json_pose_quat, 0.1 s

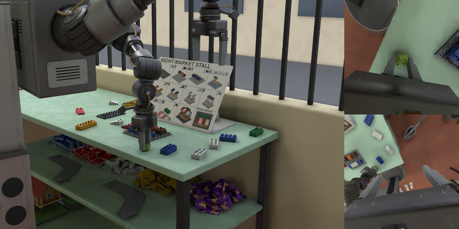R 459 -292 363, 0 0 -100, 0 -100 0, 110. L 380 -36 20, 0 0 -100, 88 48 0, 30. Base. Camera -402 -1291 560, 56 78 -27, 81 -59 0
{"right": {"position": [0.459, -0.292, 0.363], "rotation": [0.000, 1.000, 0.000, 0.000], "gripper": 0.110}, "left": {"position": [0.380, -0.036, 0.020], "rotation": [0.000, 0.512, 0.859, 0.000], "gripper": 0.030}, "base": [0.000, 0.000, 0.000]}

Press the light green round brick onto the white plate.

{"left": {"position": [0.380, -0.035, 0.026], "gripper": 0.000}}
